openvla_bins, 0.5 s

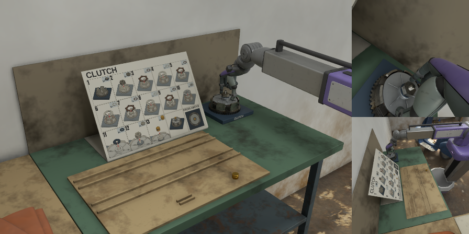R 205 -93 1497, -1 90 44, -48 -39 79, 35, tips 15 10 122, 15 85 123, 6 36 86, -9 31 78, -18 32 70. Base. Camera 656, 1 -90 -44

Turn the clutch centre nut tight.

126 126 131 128 77 104 97 128 128 128 128 128 128 128 128 128 128 128 128 128 128 128 128 128 128
